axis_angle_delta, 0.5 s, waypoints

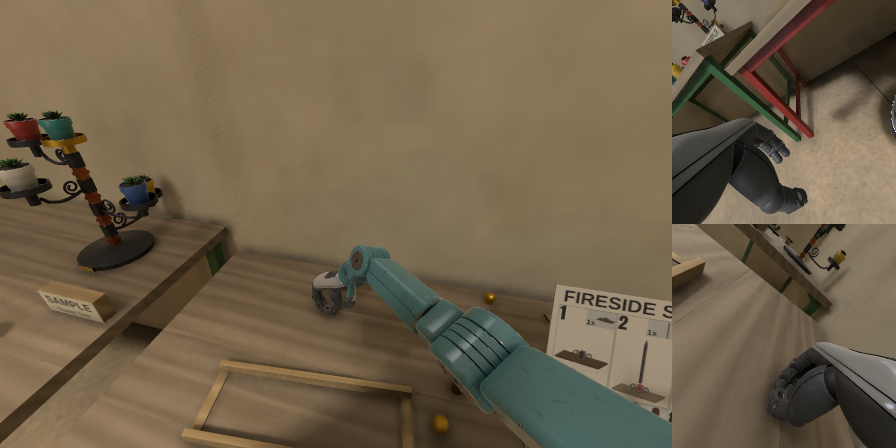R 743 -138 635, 0 0 -100, 77 64 0, 15, tips 15 31 124, 21 61 125, 4 61 125. L 95 420 483, 0 0 -100, -100 0 0, 49, tips 15 -15 124, 21 -79 126, 4 -79 125. Base. Head -15 31. Camera 241 -24 1200, 83 -23 -51, -26 -96 0

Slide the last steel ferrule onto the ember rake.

right position: -0.3 0.0 4.4; rotation: 0.49 -0.86 -0.12 0.1; gripper: 0.1; thumb: 0.1 1.0 -0.3; index: -0.1 -0.8 -0.3; middle: 0.0 -0.4 -0.1
left position: 0.0 0.0 0.0; thumb: 0.0 0.1 0.0; index: 0.0 0.0 0.0; middle: 0.0 0.0 0.0
head: 0.1 0.0
